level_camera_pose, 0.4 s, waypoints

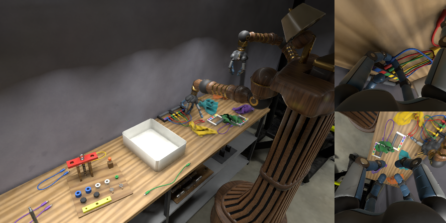R 583 684 1678, 0 100 0, -41 0 91, 44, tips 0 -32 178, 31 0 179, 0 31 178, -32 0 179. L 253 1146 1778, -23 94 -24, 80 4 -60, 163, tips 0 148 155, 10 2 175, 0 -34 132, -18 0 181. Base. Camera 1170, 3 54 84, 100 -5 0
R646671669500600500459500591044t500500500i500500500m500500500r500500500 L563787695477594476580504440163t500500500i500500500m500500500r500500500 B500500500

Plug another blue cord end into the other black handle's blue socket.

L564785693477594476580504440163i487499492r517501491
